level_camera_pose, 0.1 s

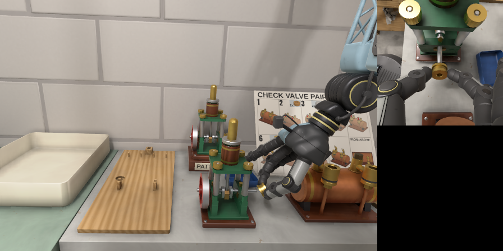R 207 296 493, -53 85 2, 0 -2 100, 25, tips 0 -26 176, 30 107 171, 0 22 178, -30 94 176. Base. Camera 376, 1 29 96, 100 -4 0
R552574373447585502500498600025t500500500i500500500m500500500r500500500 B500500500

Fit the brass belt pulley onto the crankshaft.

R551574373447585502500498600010t500515495m500476490
